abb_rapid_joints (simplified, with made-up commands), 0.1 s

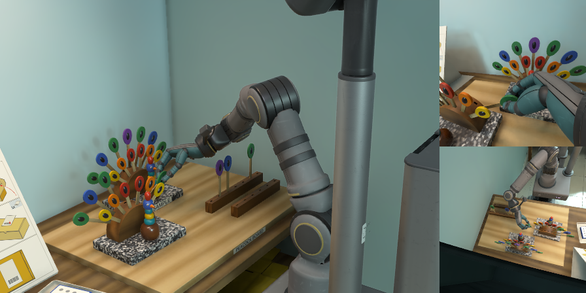R joints 5 24 -31 103 82 67 -54, 528 -66 128, 8 75 -66, 100 -9 2, 5, tips 13 32 105, 18 49 105, 4 50 104. Torso joints 472. Base. Camera -407 950 717, 56 -75 -35, -81 -59 -2
MoveAbsJ [4.7,24.1,-30.8,102.5,81.6,66.5,-53.8], v10, fine, tool0;
g_MoveTo 4.6;
Set_thumb [12.7,32.3,104.5];
Set_index [17.9,49.3,105.0];
Set_middle [3.6,49.6,104.3];
Set_torso [472.1];
Set_base [0.0,0.0,0.0];

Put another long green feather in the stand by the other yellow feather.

g_MoveTo 7.3;
Set_thumb [12.7,30.9,104.5];
Set_index [17.9,51.8,104.9];
Set_middle [3.6,52.2,104.3];
Set_base [0.0,-0.1,0.0];
